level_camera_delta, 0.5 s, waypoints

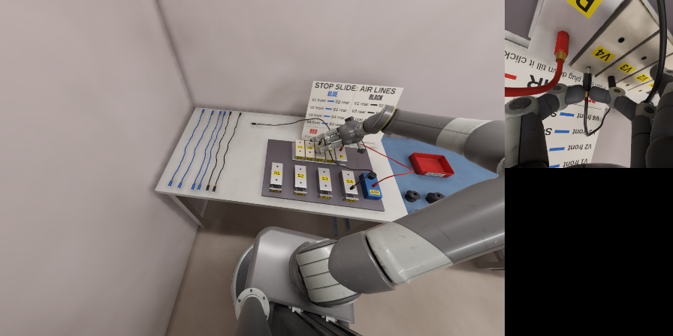R 398 640 587, -29 85 44, -89 -7 -45, 4, tips 0 -17 159, 30 94 176, 0 10 161, -30 97 176. Base. Head 13 57. Camera 1546, 0 84 54, 100 0 0

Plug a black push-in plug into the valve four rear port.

R498506504500500500496t500511493i500499500m500484491r500499500 B500500500
